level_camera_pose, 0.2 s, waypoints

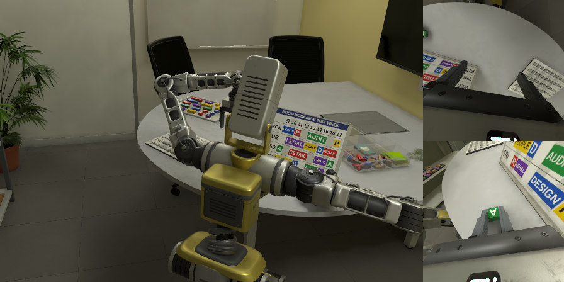R 405 872 1322, -67 45 60, 66 0 75, 23. L 122 655 1469, 0 100 0, -89 0 46, 110. Base. Camera 896, 2 44 90, 100 -4 0
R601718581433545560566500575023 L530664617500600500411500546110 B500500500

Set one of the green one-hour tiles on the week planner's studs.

R601719581433545560567500575000
